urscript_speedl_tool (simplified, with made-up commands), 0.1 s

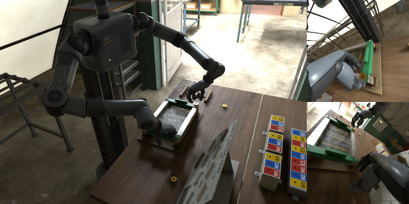R 6 768 784, -1 100 0, 83 1 56, 43, tips 17 17 124, 26 76 125, 6 76 124, -13 40 67. L 206 763 1112, 0 100 -1, 99 0 15, 41, tips 17 -18 123, 26 -75 125, 6 -75 125, -13 -41 64. Base. Camera 893, -4 57 82, 100 6 0

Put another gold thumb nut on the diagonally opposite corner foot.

right: speedl(in_tool([-0.148, -0.044, 0.040, -0.02, -0.01, 0.69]), a=5)
right: rq_move(144)
right: set_thumb([-0.005, -0.010, 0.000])
right: set_index([0.000, 0.000, 0.000])
right: set_middle([0.000, 0.000, 0.000])
right: set_ring([0.000, 0.000, 0.000])
left: speedl(in_tool([-0.004, 0.002, -0.028, 0.00, 0.00, 0.00]), a=5)
left: rq_move(147)
left: set_thumb([0.000, 0.000, 0.000])
left: set_index([0.000, 0.000, 0.000])
left: set_middle([0.000, 0.000, 0.000])
left: set_ring([0.001, 0.005, 0.011])
set_base([0.000, 0.000, 0.00])
